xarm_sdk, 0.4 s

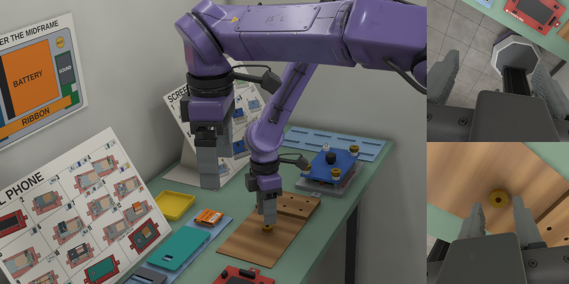R 504 -113 52, 0 0 -100, 45 -90 0, 38. L 518 277 394, 0 0 -100, 0 -100 0, 94. Base. Camera 328 1031 803, 22 -88 -43, -97 -21 -7
right.set_servo_cartesian([503.8, -113.5, 52.4, 179.8, 0.0, 26.5])
right.set_gripper_position(340)
left.set_servo_cartesian([518.1, 276.9, 394.2, -180.0, 0.0, 0.0])
left.set_gripper_position(850)
base.move(0.0, 0.0, 0.0)

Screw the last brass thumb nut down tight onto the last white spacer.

right.set_servo_cartesian([503.4, -113.5, 48.3, 179.8, -0.2, 26.3])
left.set_servo_cartesian([517.7, 276.9, 394.3, -180.0, -0.1, 0.0])
